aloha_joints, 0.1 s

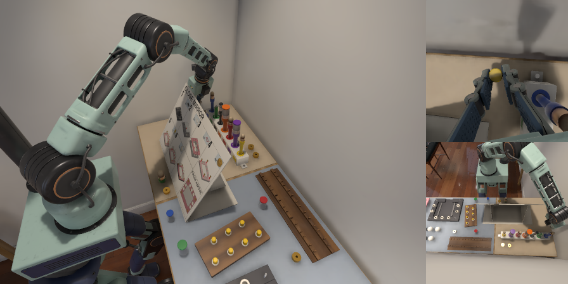R joints -33 55 11 72 15 47 -80, 477 481 74, -11 34 -93, 95 32 0, 19. Torso joints 340. Base. Camera 226 -401 714, 26 67 -70, 93 -37 0
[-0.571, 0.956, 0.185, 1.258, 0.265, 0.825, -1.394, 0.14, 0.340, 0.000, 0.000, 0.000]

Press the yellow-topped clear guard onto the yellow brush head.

[-0.535, 0.887, 0.184, 1.275, 0.264, 0.876, -1.381, 0.06, 0.340, 0.000, 0.000, 0.000]
